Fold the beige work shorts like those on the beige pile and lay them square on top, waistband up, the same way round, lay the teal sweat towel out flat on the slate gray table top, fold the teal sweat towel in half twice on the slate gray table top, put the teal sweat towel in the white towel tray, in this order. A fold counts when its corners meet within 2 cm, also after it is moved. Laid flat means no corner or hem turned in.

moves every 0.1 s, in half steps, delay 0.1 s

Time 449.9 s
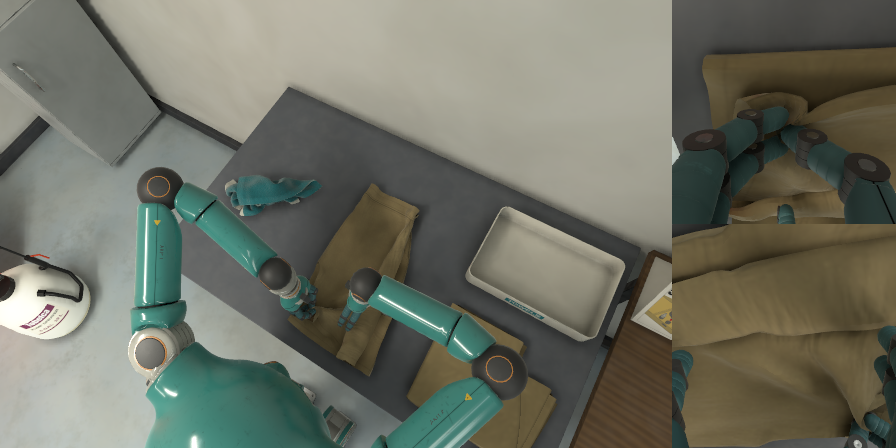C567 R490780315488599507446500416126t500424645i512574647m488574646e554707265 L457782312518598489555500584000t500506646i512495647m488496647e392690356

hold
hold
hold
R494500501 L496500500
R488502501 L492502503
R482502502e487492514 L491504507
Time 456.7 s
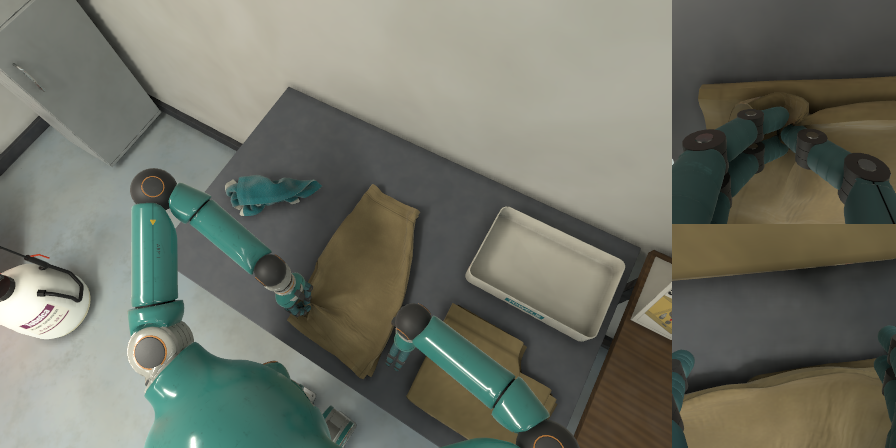C567 R519774290500600500446500416126t500425645i512574647m488574646e567699234 L454785315518598488555500584000t500506646i512495647m488497647e388692357

R502484500
hold
R500500500
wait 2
L500502500502500504500
L500506500505500505500
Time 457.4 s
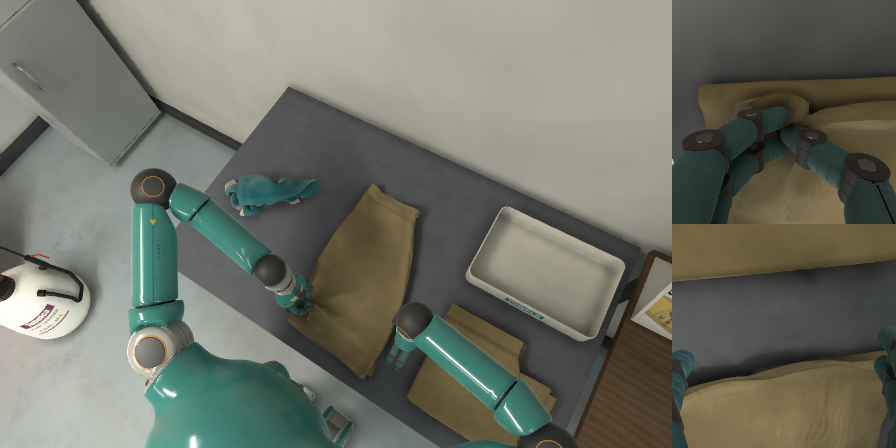C567 R519772290500600500446500416126t500425645i512574647m488574646e566698234 L454785315517598489555500584000t500506646i512495647m488497647e388692357

L502508500505500507500
L500508500505500507500
L500508498505500507500
L500510498505500507500
L500508500503500506500
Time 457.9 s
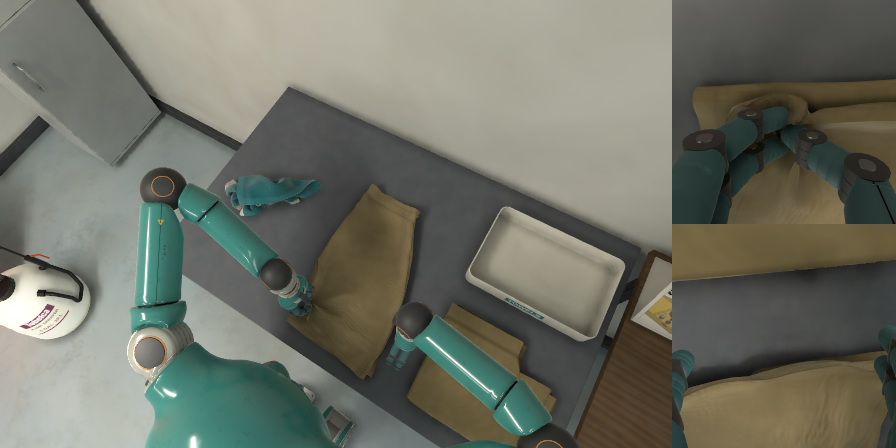C567 R519772290500600500446500416126t500425645i512574647m488574646e566698234 L454786315511599493555500584000t500506646i512496647m488497647e394692357

L498504500
hold
hold
R500500500 L498506498t500469479i500524486m500524486
L496506496t500481487i500513492m500513492
L493504495t500505497i500491498m500490499
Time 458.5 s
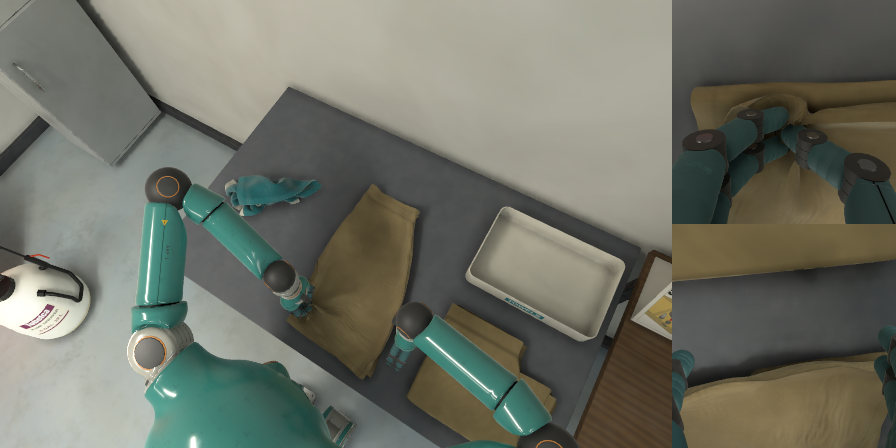C567 R519772290500600500446500416126t500425645i512574647m488574646e566698234 L454787315509599494555500584000t500506646i512496647m488497647e396691357

L493506495t500523500i500478500m500474500
L495504495t500527501i500474501m500471501
L495502493t500524501i500475501m500477501
L495500493t500514500i500480500m500490500
L495502493t500508499i500485499
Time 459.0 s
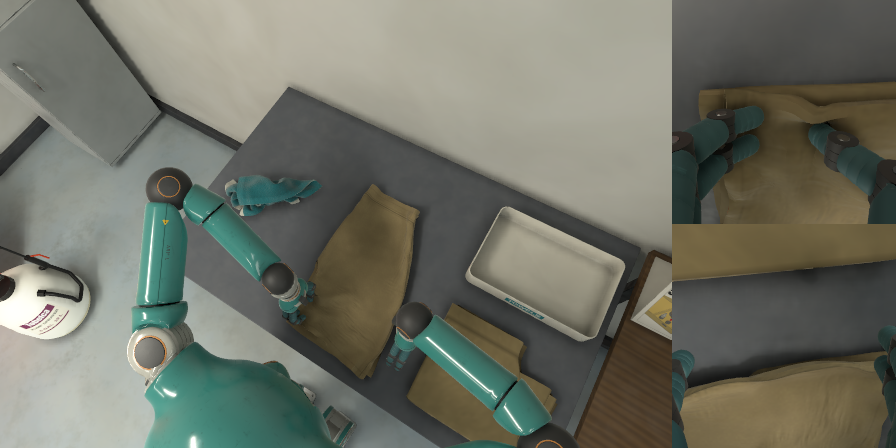C567 R519772290500600500446500416126t500425645i512574647m488574646e566698234 L453787313509599494555500584039t500529646i512475646m488472646e396692357

L495502493t500505500i500489500
L495502493t500498500i500501501m500502500
L495500493t500489499i500510500m500506499
L495500493t500480496i500518498m500513497
L497502494t500477493i500520496m500516496
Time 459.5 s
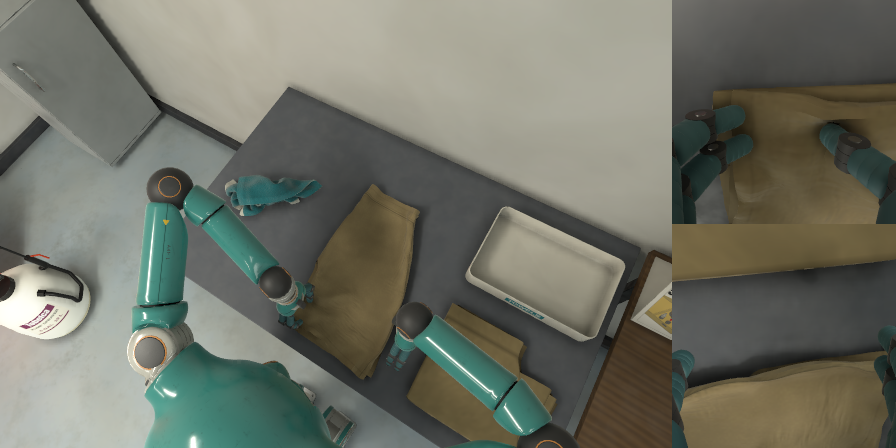C567 R519772290500600500446500416126t500425645i512574647m488574646e566698234 L451787311509599494555500584043t500530645i512469646m488472646e396692357

L498502496t500485496i500514498m500512498
Lt500495500i500507500m500505500
L498500498t500502503i500501502m500501502
Lt500503503m500499502
L500500498t500503502
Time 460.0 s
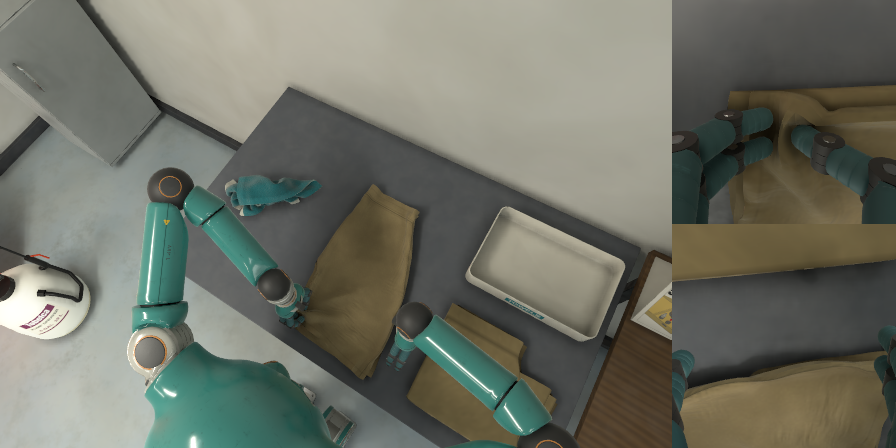C567 R519772290500600500446500416126t500425645i512574647m488574646e566698234 L451788310509599494555500584014t500515642i512484644m488484644e397692357

Li500499501m500499501
Lt500502501
L500498500t500502501i500498501m500498501
R502494502 L500488500t500514506i500486505m500486505e497486494
R502486504e498490498 L502476502t500539506i500466505m500467505e489476493
R503478506 L502466502t500554501i500448501m500448501
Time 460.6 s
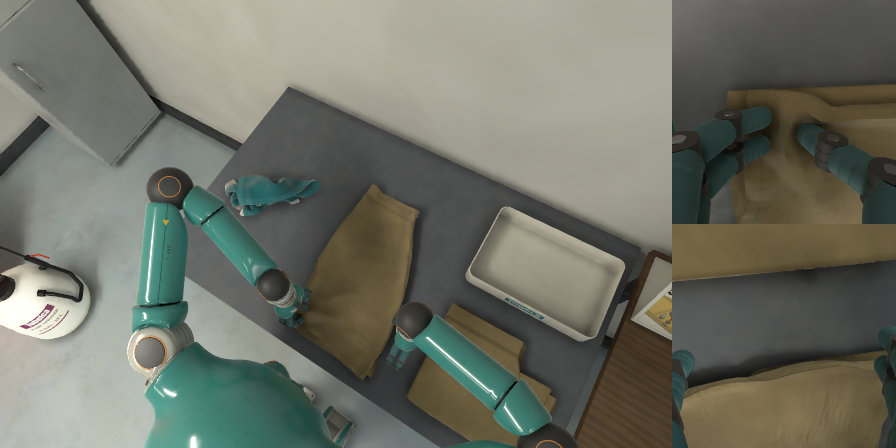C567 R520772290500600500446500416126t500425645i512574647m488574646e567698234 L451787310509599494555500584023t500520645i512481646m488481647e396691357

R503472508 L502458502t500542497i500458498m500458497
R505476505 L500458502i500471495m500471495
R505476507 L502458504t500509496
R503474510500500498500 L503460508502500502500
R503474512 L505462511502500504500t500503499
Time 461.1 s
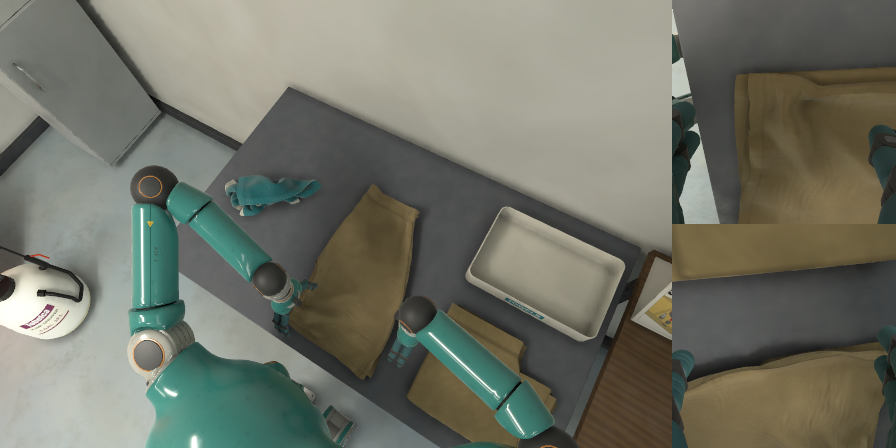C567 R521764292500600500446500416126t500425645i512574647m488574646e565694233 L451775311509599494554500584126t500573646i512427647m488427647e391683354

R506474513498500498500 L506462515503500506500i500499500e495476489
R506474517498500496500 L508462519503500506500e495476489
R506472519498500496500 L511460525503500506500
R506470519498500498500 L509460529503500506500
R508470519498500498500 L512460533502500504500
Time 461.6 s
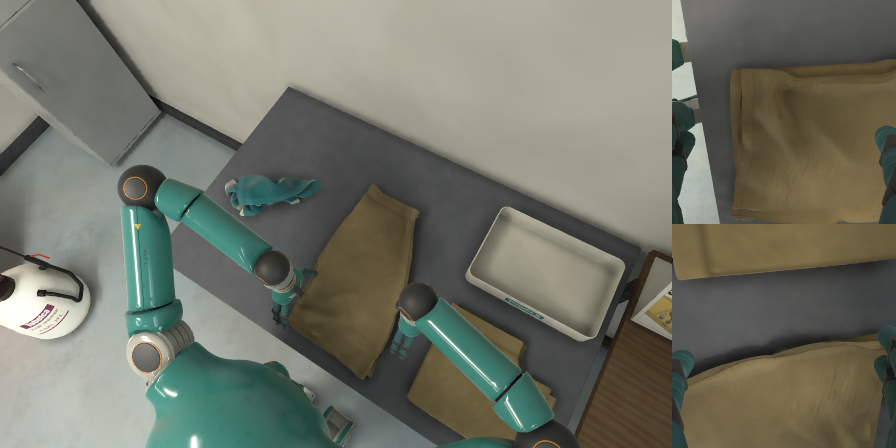C567 R522758296503600498446500416126t500425645i512574647m488574646e564692236 L453765316505600497554500584126t500576645i512426646m488426647e389679351

R509470521498500496500 L514460537504500504500
R507470523 L515462541505500505500
R507470523500500496500 L515462541503500506500
R509470523500500496500 L515462541503500506500
R507472523498500496500 L515462543505500505500
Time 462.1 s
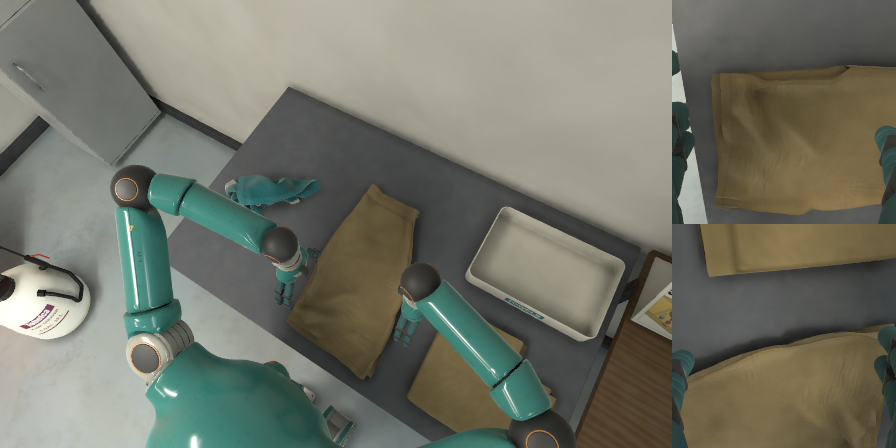C567 R524749302505600497446500416126t500425645i512574647m488574646e562689241 L457754326500600500554500584126t500576645i512426647m488426647e388676350

R507472521e486484518 L517464542505500505500e509486493
R507472521498500498500 L517466540e511488493
R509474521498500496500 L515468541502500504500
R507476521 L513470539505500505500
R506478519500500496500 L512472537505500505500
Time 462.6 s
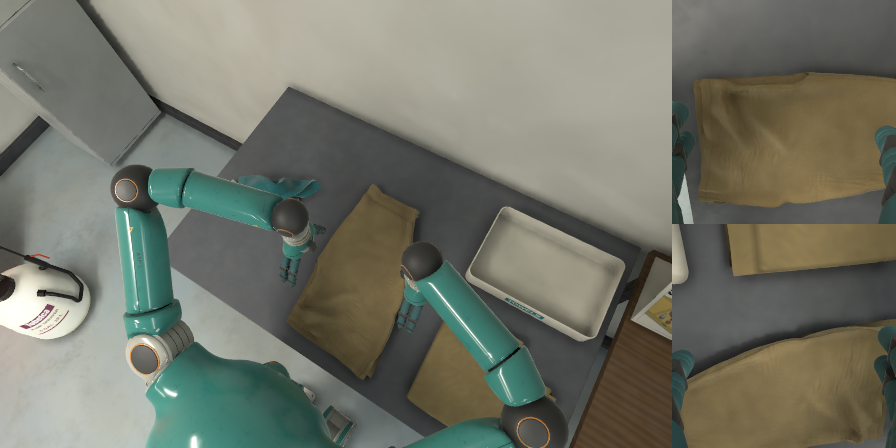C567 R527741308508599494446500416126t500425645i512574647m488574646e558685247 L461743338495600503554500584126t500576645i512426647m488426647e391674348

R506480517 L514474533505500505500
R506482515498500496500 L511476529
R506484513 L511480525502500504500
R503486512498500498500 L509484521505500505500
R503488510500500498500 L506486515505500505500
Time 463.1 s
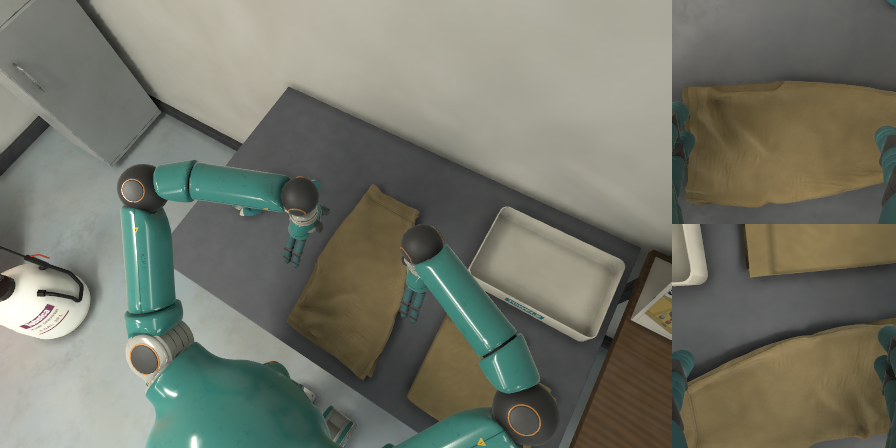C567 R528736312511599493446500416126t500425645i512574647m488574646e556684250 L464737346491599505554500584126t500576645i512426647m488426647e394673348

R500494504500500498500 L503492508
hold
hold
L500500500
R500502500t500505500i500496500m500495500 L500502500t500495500i500504500m500504500
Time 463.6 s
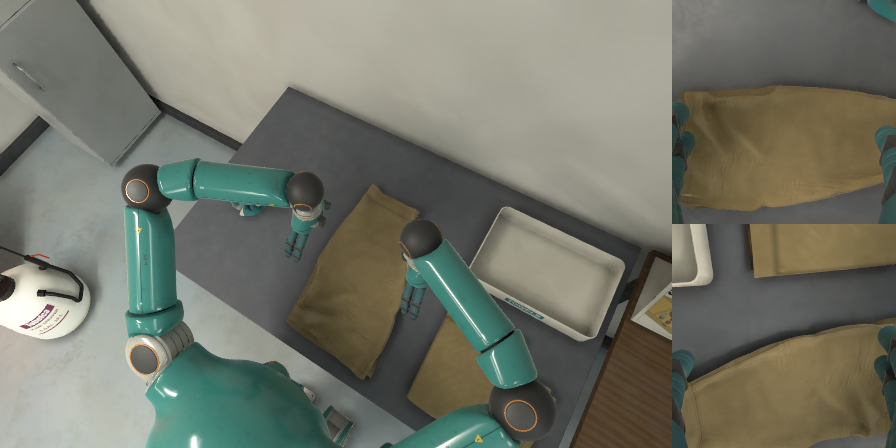C567 R528735313512599492446500416126t500425645i512574647m488574646e555683251 L465735348489599507554500584126t500576645i512426647m488426647e396672347

R496510502t500512500i500488500m500488500 L502508500t500488500i500512500m500512500
R492518503502500502500t500512500m500488500 L502518500498500498500t500488500i500512500
R488526503502500504500t500510500i500489500m500489500 L504526500498500496500t500490499i500511499m500510499
R486528504502500504500t500507500i500489500m500489500 L506530499498500496500t500493500i500511500m500510500
R482534502502500504500t500505500i500489500m500489500 L506534497498500496500t500494500i500511500m500511500
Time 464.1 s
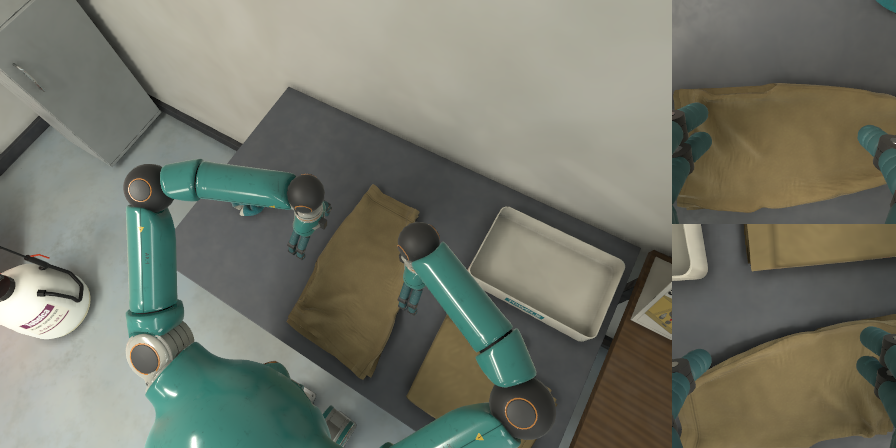C567 R526739314510599494446500416104t500439646i512560647m488560647e555685252 L466739348490599506554500584105t500562645i512440647m488440647e396674348

R480538504502500504500t500505500i500489500m500489500e502510504 L508538497498500496500t500494500i500512500m500512500e503510506
R480540504502500504500t500506500i500489500m500489500e501510508 L508540497498500496500t500494500i500512500m500511500e505510505
R480542504502500504500t500507500i500496500m500496500e503516508 L508542497498500496500t500493500i500505500m500504500
R478546505502500504500t500508500i500496500m500495500e503520510 L508544497498500496500t500492500i500505500m500504500
R478546505502500504500t500509500i500497500m500497500e501516510 L508546497498500496500t500491500m500504500
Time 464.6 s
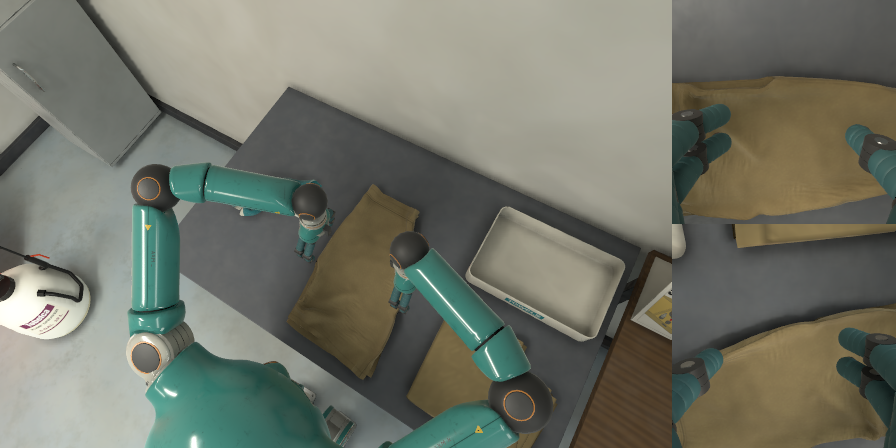C567 R521750315507600496446500416081t500448646i512547647m488546647e556689254 L468750347494600504554500584082t500553646i512454647m488453647e397677350

R478544505502500504500t500499500 L508546497500500496500t500500501i500503500m500503500
R478546505502500504500t500510500i500488499m500488499 L508546497500500496500t500490500i500512499m500512499
R482546504502500504500t500502500i500498500m500499500 L506544497498500496500t500498500i500501500m500501500
R484544502502500504500t500503500 L506542499498500496500t500497499
R486540504502500504500t500499499i500504500 L506542499498500496500t500501499
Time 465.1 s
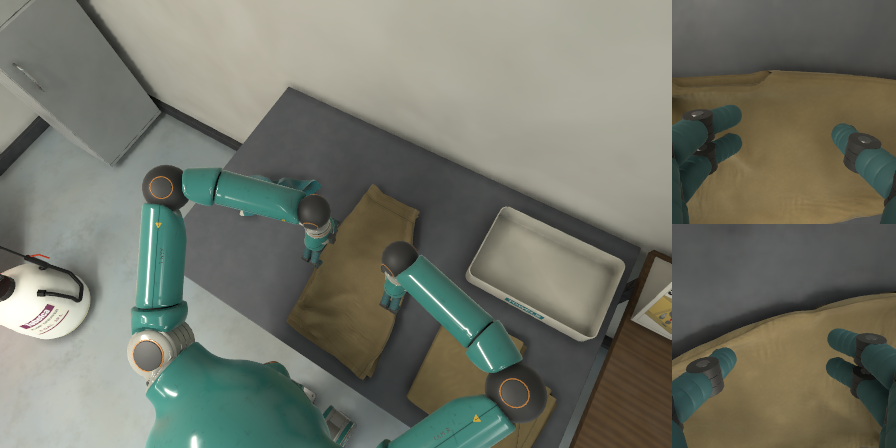C567 R515764316503600498446500416067t500456646i512540647m488541647e557695257 L470764346497600502554500584067t500544646i512460647m488459647e400684354

R488538503502500504500 L504540498498500496500i500497500
R492536501 L502534498498500496500
R494534501502500504500 L502532500498500496500
R496530500 L502528500e504510504
R498528500 L502528498e510506501
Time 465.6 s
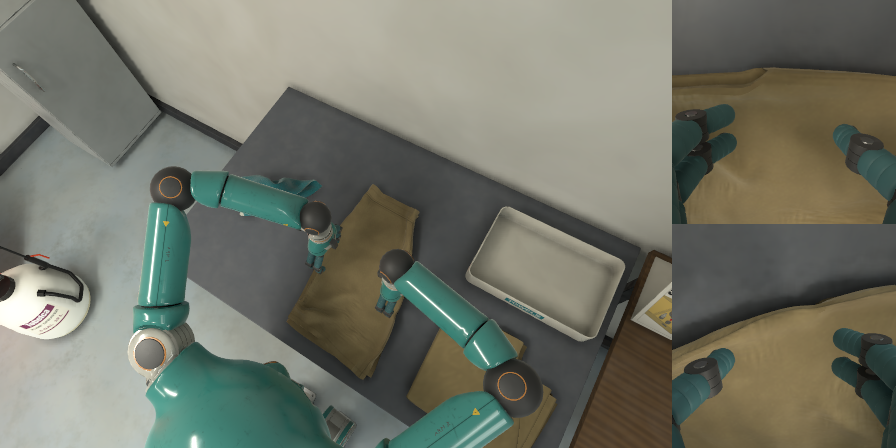C567 R513773317500600500446500416070t500456645i512543647m488543647e557700259 L471773346500600500554500584070t500544645i512457647m488457647e400689355

R498526500 L502526500
R500526500e498504504 L500526500
R500526502e497504506 L500524500
R500526502 L500526498
R500526500 L500526500
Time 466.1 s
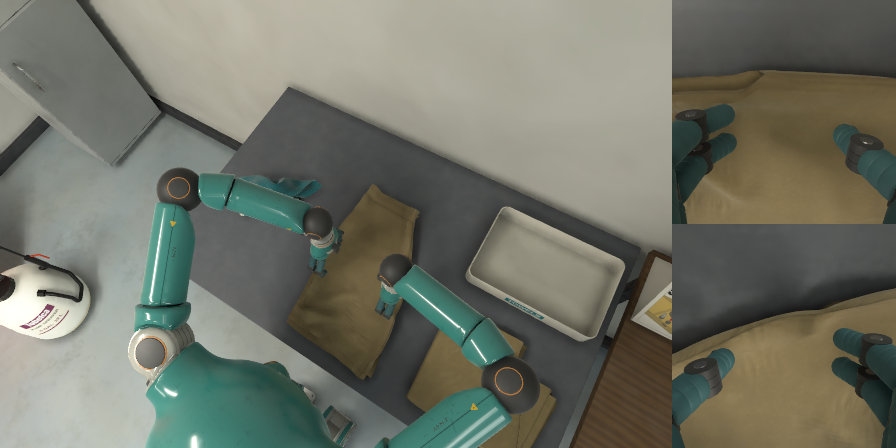C567 R512780317500600500446500416070t500456645i512543647m488543647e557702260 L471780346500600500554500584070t500544645i512457647m488457647e402691356

R500522500 L502522500
R500522500 L502520500
R500520500 L500520500
R500518500 L500518500
R498516500 L500514500
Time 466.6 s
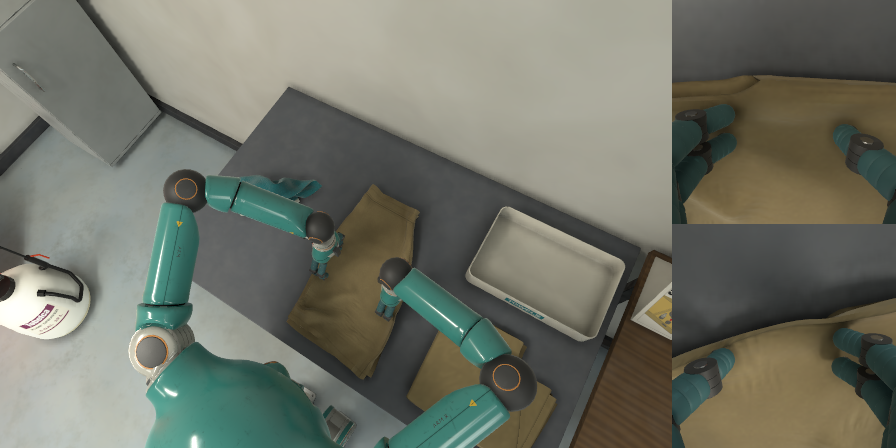C567 R512786317500600500446500416070t500456645i512543647m488543647e557707261 L471786346500600500555500584070t500544645i512457647m488457647e404695357

R498514500 L500512500
R500510500 L500510500
R500508500i500501500 L500508500
hold
hold
Rt500506500i500495500m500495500 Lt500495500i500505500m500505500
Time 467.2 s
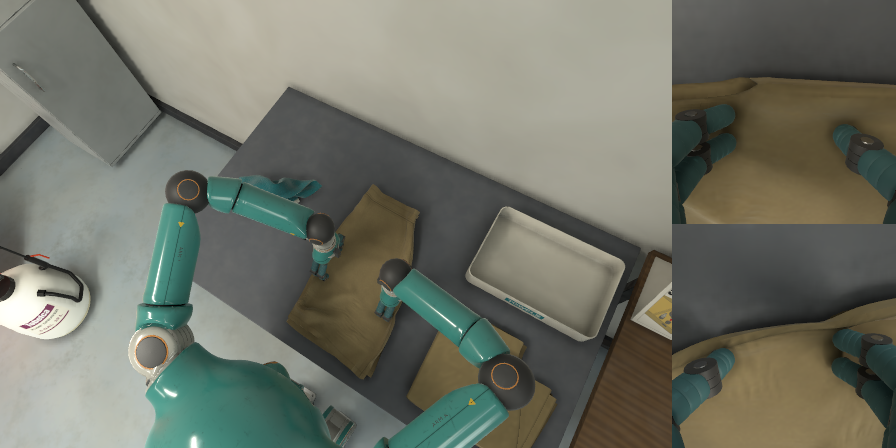C567 R512788317500600500446499416070t500455645i512542646m488543646e557708262 L471788346500600500555500584070t500544645i512457646m488457647e405696357

hold
Rm500495500 Lt500495500
Rt500505500i500495500m500495500 Lt500495500i500505500m500505500
Rt500505500i500495500m500495500 Lt500495500i500505500m500505500
Lt500495500m500505500
Rt500505501i500495501m500495501 Lt500495500i500505500m500505500
Ri500495501m500495501 Lt500495500i500505500m500505500
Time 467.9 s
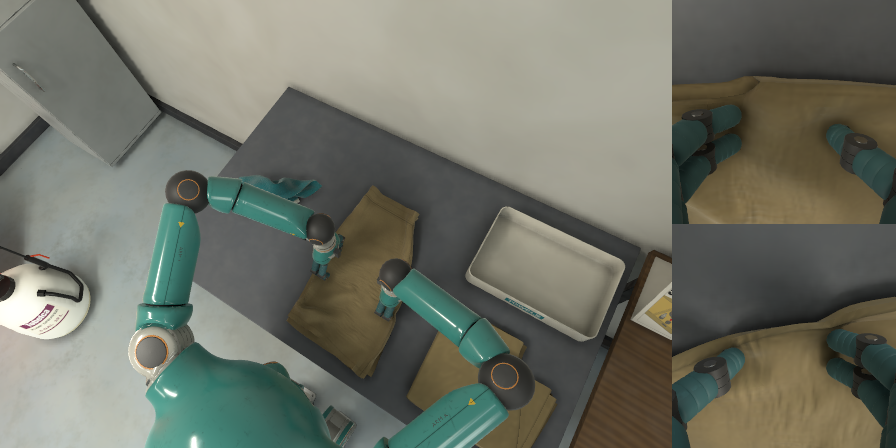C567 R512788317499600500446499416056t500464646i512537646m488538646e557708262 L471788346500600500555500584059t500539645i512463646m488462646e405696357

Rt500505500 Lt500495500
Rt500506499i500495500m500495500 Lt500495500i500505500m500505500
Ri500495500m500495500 Lt500495500
Rt500505500i500495500m500495500 Lt500495500i500505500m500505500
Rt500505500i500495500m500495500 Lt500495500
Ri500495500m500495500 Lt500495500i500505500m500505500
Rt500505500i500495500m500495500 Lt500495500
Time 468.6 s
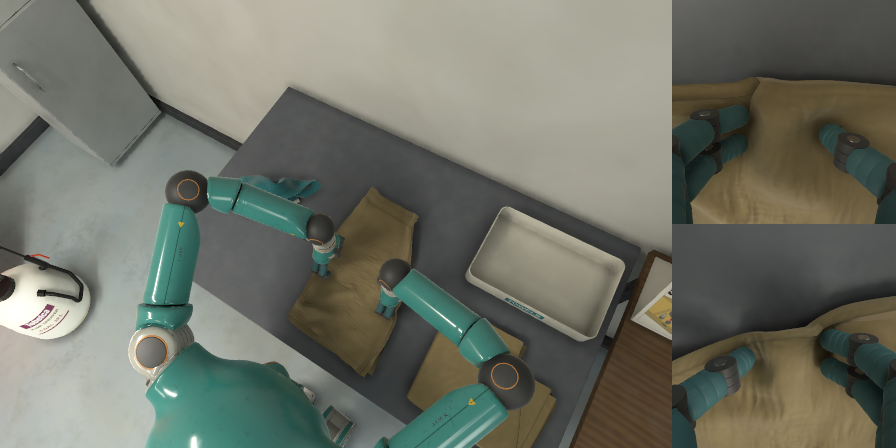C567 R512788317499600500446499416044t500471645i512533646m488533646e557708262 L471788346501600500554500584049t500533645i512468646m488467646e405696357

Rt500505500i500495500m500495500 Lt500495500i500504500m500504500
Rt500505500i500500501m500501500 Lt500495500i500504500m500504500
Rt500505500i500501500 Lt500495500i500504500m500504500
Rt500505500 Lt500495500i500504500m500504500
Rt500505500 Lt500495500i500504500m500504500
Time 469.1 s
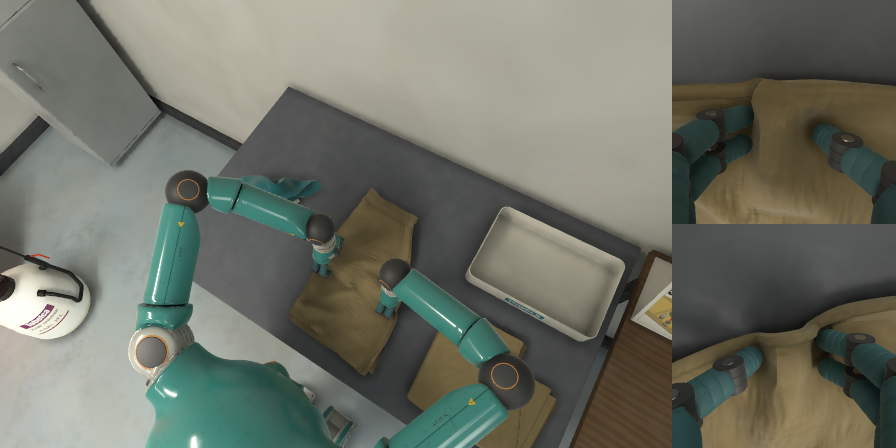C567 R512788317500600500446500416039t500476646i512532646m488533646e557708262 L472787346501600500554500584042t500529646i512471646m488470646e405696357

Rt500506500 Lt500495500i500504501m500504501
Rt500506500 Lt500495500i500504501m500504501
Rt500506500 Lt500494500i500505500m500499500
Rt500506500 Lt500494500i500506500
Rt500506500 Lt500494500i500506500
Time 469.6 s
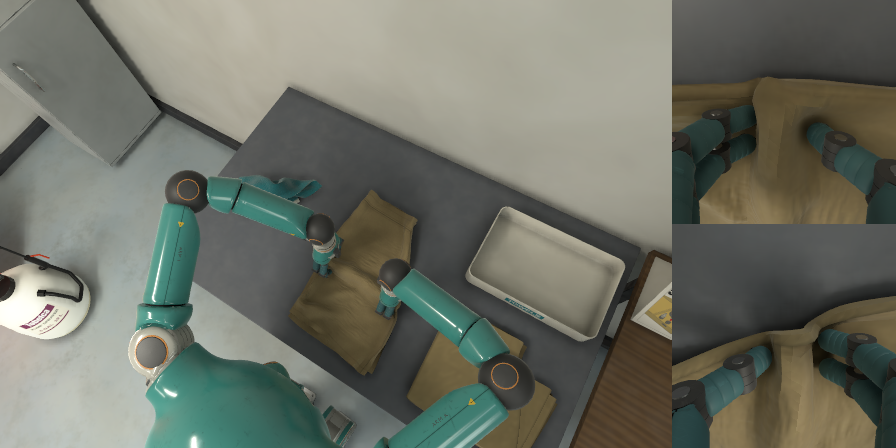C567 R512788317500600500446500416032t500483646i512532646m488533646e557708262 L471787346501600500555500584035t500525646i512474647m488472647e405696357

Rt500506500 Lt500494499
Rt500506499 Lt500493499i500502499
Rt500506499
Rt500506499 Lt500494500
Rt500505500 Lt500495500i500501500
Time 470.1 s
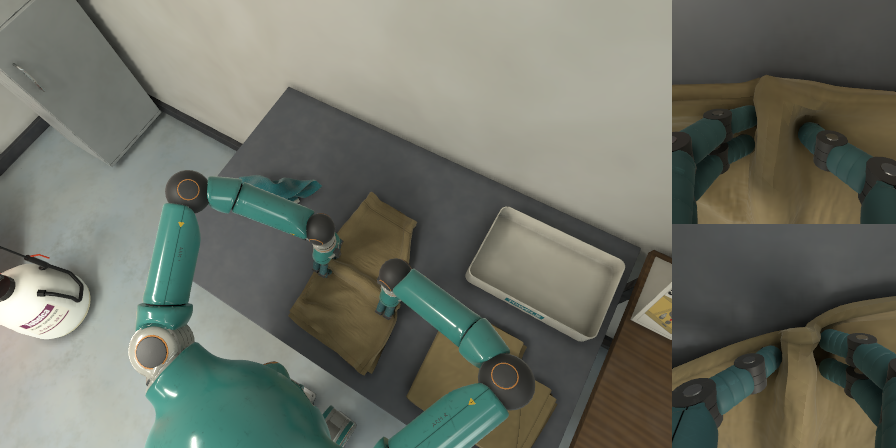C567 R512788317500600500446500416025t500491646i512532646m488533646e557708262 L472787346500600500554500584029t500519646i512475647m488471646e405696357

Rt500505500 Lt500495500i500501500
Rt500505500 Lt500494499i500501500
Lt500494500
Rt500510495i500491499m500491499 Lt500494500i500501500
Rt500520487i500481496m500481496 Lt500495500
Rt500527480i500474493m500474493 Lt500495498i500503499m500502500
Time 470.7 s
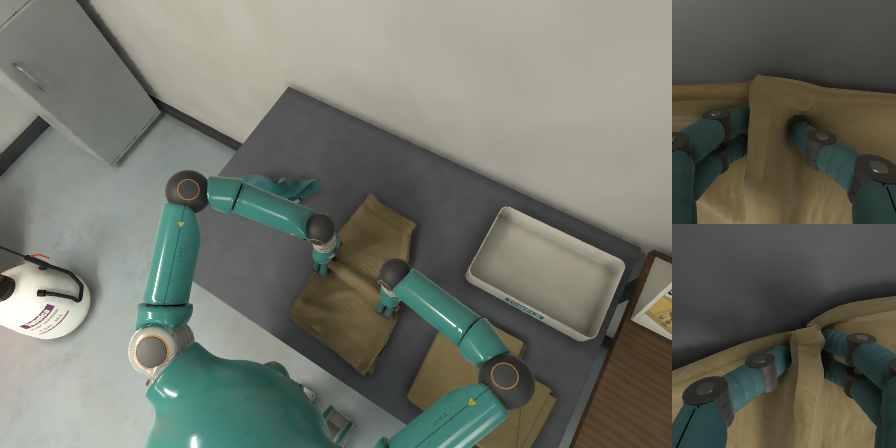C567 R512788317500600500446500416009t500502643i512528645m488528645e557708262 L472787346501600500554500584022t500511646i512474647m488471646e405696357

Rt500523483i500477493m500478493 Lt500484492i500513496m500512497
Rt500521485m500480494 Lt500475485i500522493m500521494
Lt500473483i500524492m500524493
Li500521493
hold
Ri500480494 Li500520493m500518494
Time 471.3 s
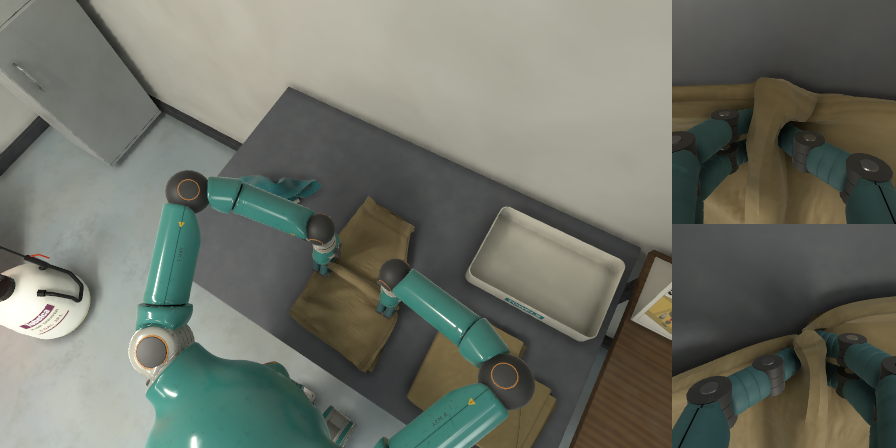C567 R512788317500600500446500416003t500504641i512524645m488525645e557708262 L471788346500600500554500584004t500502642i512482644m488480644e405696357

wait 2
R502500500 L500500502
R504494502 L500494502
R502488502 L500488502
R502482500 L500482500t500478486i500520493
R500476500 L500478500
R500474500m500479494 L498476500t500477485
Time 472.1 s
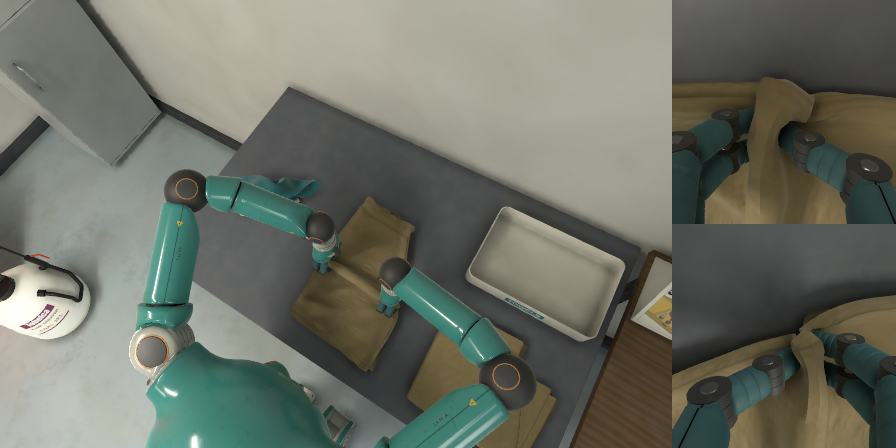C567 R512785317500600500446500416003t500504641i512523645m488526645e557706261 L471785346500600500554500584004t500502642i512482645m488481644e404694357

R500474500 L498474500m500518494
R500472500 L500472500i500521492
R500472502t500522485 L500472500
R500472502i500480494 L500474500
R502474500e498480496 L500474500
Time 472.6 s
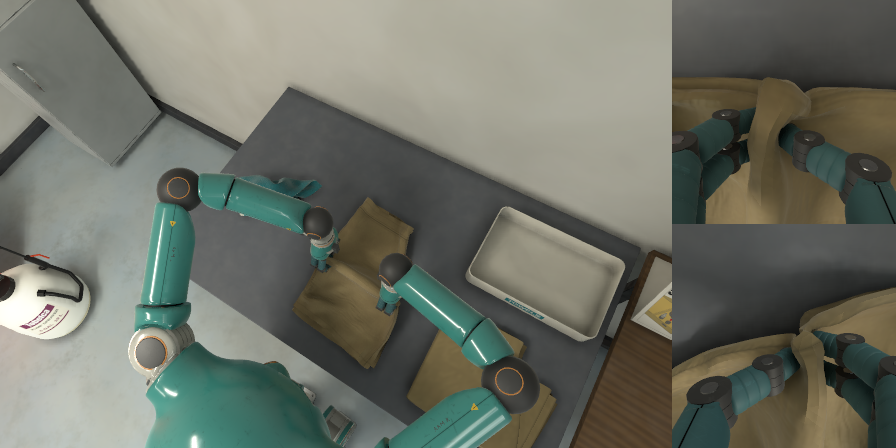C567 R512778318500600500446500416003t500504641i512523645m488525645e557703260 L471778346500600500554500584004t500502642i512482645m488481645e402691356

R500474500t500522484 L500476500e499484494
R500478500m500478493 L500478500
R500480500t500523484i500479493 L500480500
R500486500 L500486500
R500488500 L500490500
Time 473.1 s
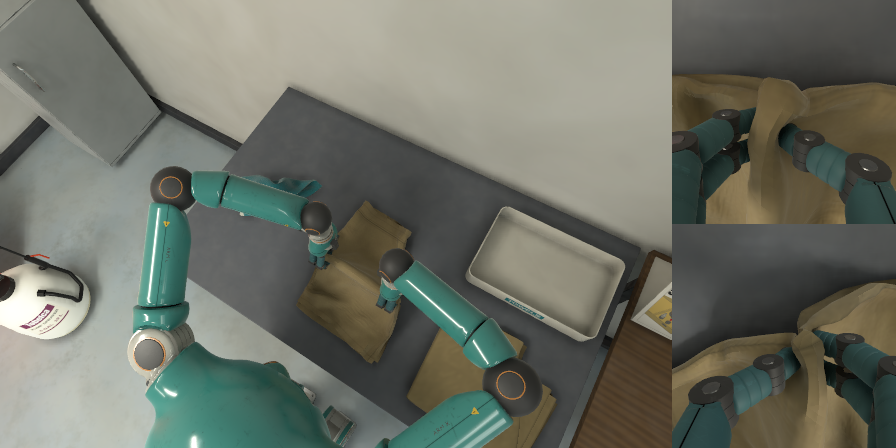C567 R512771318500600500446500416003t500504642i512523645m488525646e557699259 L471771346500600500554500584004t500502643i512482645m488481645e401688355

R500494500 L500494500
R500498500
hold
hold
R500492500 L500492502
R500484500 L500484502502500500500
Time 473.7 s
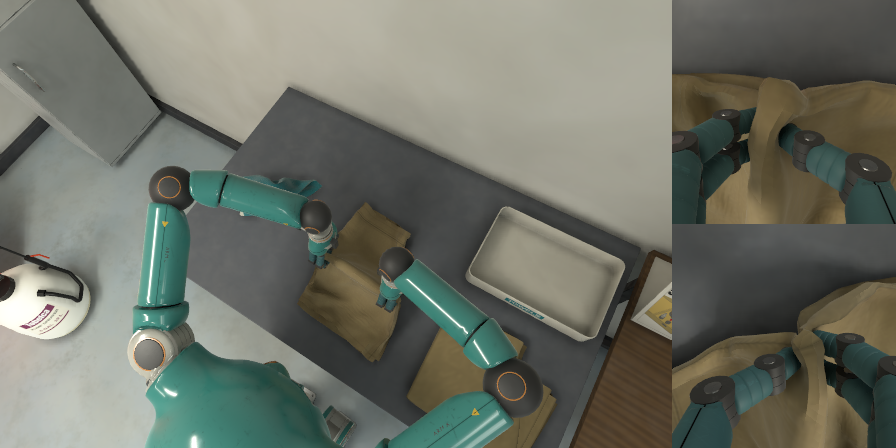C567 R512770318500600500446500416003t500504642i512524645m488526646e557698259 L471770346500600500554500584004t500502643i512482645m488481645e400687355

R500478500502500498500 L500478500502500498500
R500476500 L500476500m500518493
R502472502502500500500 L500474500t500476484
R502470502 L500470500502500500500
R502466502502500500500 L502466502
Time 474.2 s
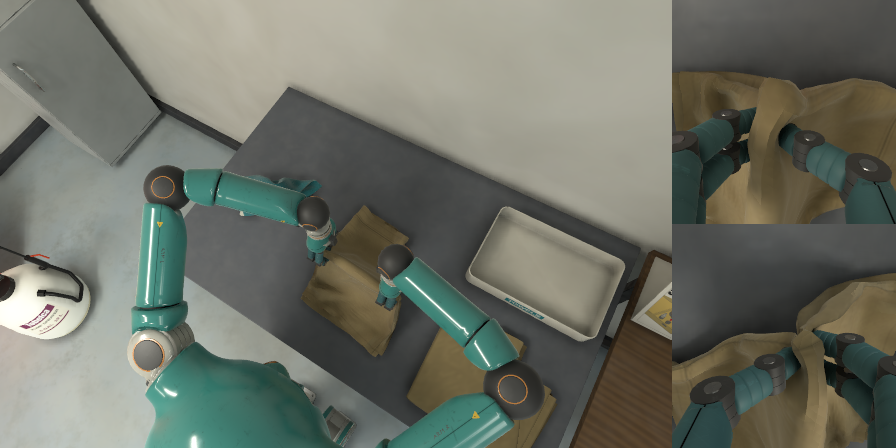C567 R513763318501600501446502416003t500504642i512524645m488526646e556695257 L471763346501600501554499584004t500502643i512482645m488481645e398684354

R500464500 L500464502
R500464500 L500464502
R500462502502500498500 L500462502502500498500
R502460502e493476495 L500462502
R500460502 L500462500
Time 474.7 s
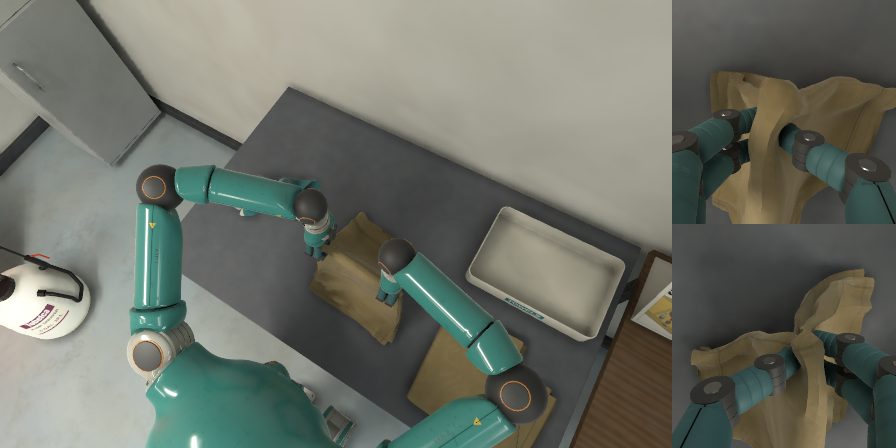C567 R513754318502600502446503416003t500504642i512524645m488526646e556692256 L472754347502600502554497584004t500502643i512482645m488481645e397681352

R502462502 L502460502502500500500e497478488
R502462502502500500500 L502462502
R502462502 L500462502
R500464502 L500462502502502500500
R500464502 L500464502
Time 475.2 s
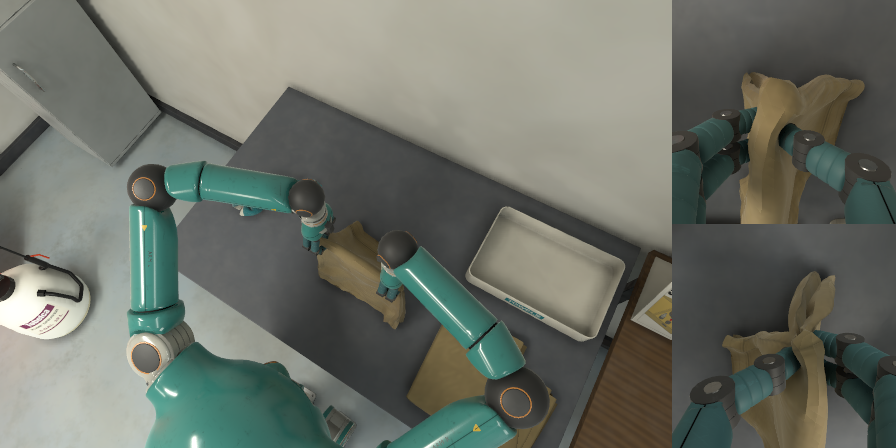C567 R513743319502600504446504416003t500504642i512524645m488526646e554686255 L472743347503600503554496584004t500502643i512482645m488481645e396676349

R502466502502500498500 L502468502502500498500
R502468502 L502468504
R502468504502500498500e494484497 L502468504
R503466506e493482495 L502468504502500500500
R503466506502500500500e494484497 L502466504504500500500
